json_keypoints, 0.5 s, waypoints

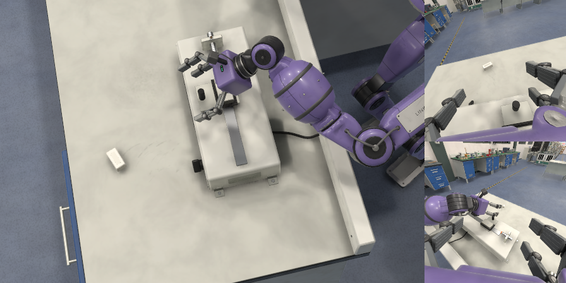R 428 -292 390, 86 14 -48, 8 -99 -15, 128. L 720 -217 198, 74 -37 -56, -45 -90 0, 128. Camera 1069 552 1831, -18 -36 -92, -79 61 -8
{"right": {"points": [324.5, -309.3, 448.2, 422.3, -219.2, 401.5, 434.1, -365.0, 379.2]}, "left": {"points": [631.8, -173.1, 266.1, 687.3, -283.7, 198.7, 753.3, -151.2, 198.0]}}

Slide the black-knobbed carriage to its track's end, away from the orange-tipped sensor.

{"right": {"points": [324.5, -309.3, 448.2, 422.2, -219.0, 401.6, 434.2, -364.7, 379.2]}, "left": {"points": [633.0, -179.9, 258.4, 690.0, -289.3, 189.9, 753.6, -155.7, 189.6]}}
